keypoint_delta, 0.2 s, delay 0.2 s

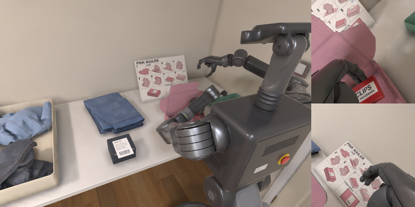R 317 477 1057, -32 91 28, -68 -42 60, 60, tips 15 9 124, 24 84 125, 7 84 125, -10 40 66, -21 39 60. L 291 689 926, 0 100 0, 35 0 -94, 45, tips 14 -15 124, 23 -75 126, 6 -75 126, -10 -43 56, -22 -42 50. Base. Camera 791, 3 57 82, 100 -5 0

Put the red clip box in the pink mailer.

R500500500497498503503502497t500500500i500500500l500500500 L497549499494501515505501487t500488499i500505499m499506498r500500500l500500500 B500500500
